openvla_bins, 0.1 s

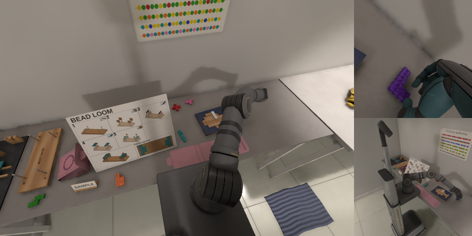R 405 -94 932, 0 58 82, -7 -81 58, 13, tips 14 21 91, 14 57 92, 5 36 62. Base. Camera 723, 0 -58 -81

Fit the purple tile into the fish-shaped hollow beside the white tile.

128 129 130 128 128 128 42 128 128 128 128 128 128 128 128 128 128 128 128
